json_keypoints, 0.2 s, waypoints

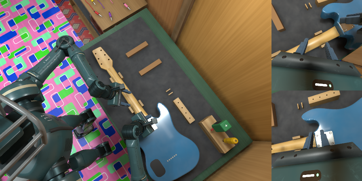R 513 -138 118, 58 5 -82, 9 -100 0, 24. L 462 14 123, 53 -36 -77, -55 -84 1, 56. Base. Camera 400 -182 1128, 11 21 -97, 88 -48 0
{"right": {"points": [443.4, -143.7, 215.5, 510.7, -115.7, 117.6, 514.6, -159.7, 117.7]}, "left": {"points": [397.5, 56.8, 214.5, 440.8, -17.9, 122.9, 482.3, 46.0, 122.2]}, "base": [0.0, 0.0, 0.000]}

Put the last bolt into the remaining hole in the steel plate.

{"right": {"points": [463.8, -165.2, 236.5, 533.8, -117.4, 142.0, 541.2, -200.1, 142.1]}, "left": {"points": [397.6, 57.0, 214.3, 440.9, -17.7, 122.7, 482.5, 46.2, 122.0]}, "base": [0.1, 0.1, 0.000]}
